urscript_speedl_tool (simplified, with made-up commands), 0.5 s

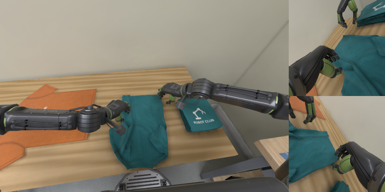R 109 483 378, -11 98 14, -70 -17 69, 30, tips 15 26 124, 21 71 125, 4 72 125, -13 73 121, -28 75 109. L -98 497 289, 7 98 16, -44 18 -88, 30, tips 15 -25 124, 21 -70 125, 4 -71 125, -12 -71 121, -27 -73 110. Base. Head -5 50. Camera 593, 0 77 64, 100 0 0

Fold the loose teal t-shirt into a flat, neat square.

right: speedl(in_tool([-0.058, 0.059, 0.050, 0.08, 0.09, -0.62]), a=5)
right: rq_move(158)
right: set_thumb([0.000, 0.000, 0.000])
right: set_index([0.000, 0.000, 0.000])
right: set_middle([0.000, 0.001, 0.002])
right: set_ring([0.000, 0.000, 0.000])
right: set_little([0.000, 0.000, 0.000])
left: speedl(in_tool([0.128, 0.014, 0.017, -0.12, 0.05, 0.44]), a=5)
left: rq_move(169)
left: set_thumb([0.000, 0.000, 0.000])
left: set_index([0.000, 0.000, 0.000])
left: set_middle([0.000, 0.002, 0.000])
left: set_ring([0.000, 0.000, 0.000])
left: set_little([0.000, 0.000, 0.000])
set_base([0.000, 0.000, 0.000])
set_head([0.00, 0.00])
